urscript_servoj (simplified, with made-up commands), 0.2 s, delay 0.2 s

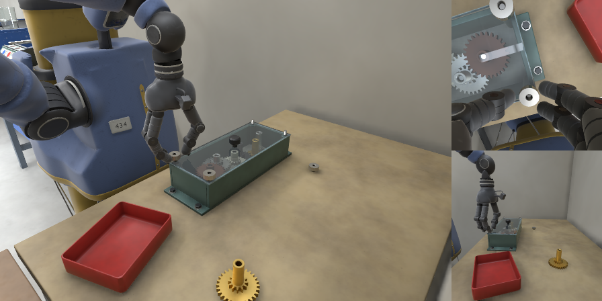R joints 148 33 -110 134 -66 43 -60, 479 -98 928, 0 0 -100, -33 -94 0, 29, tips 0 -27 177, 15 25 178, -15 25 179. Torso joints 354. Base. Camera 1000 -501 1283, -58 65 -48, 74 67 0
servoj([2.5786, 0.5808, -1.9211, 2.3319, -1.1484, 0.7549, -1.0388])
rq_move(206)
set_thumb([0.000, -0.027, 0.177])
set_index([0.015, 0.025, 0.178])
set_middle([-0.015, 0.025, 0.179])
set_torso([0.354])
set_base([0.000, 0.000, 0.0000])

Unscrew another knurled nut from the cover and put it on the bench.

servoj([2.5587, 0.5833, -1.8989, 2.3270, -1.1810, 0.7541, -0.2513])
set_thumb([0.000, -0.026, 0.176])
set_index([0.015, 0.024, 0.178])
set_torso([0.353])
set_base([0.000, 0.000, -0.0002])
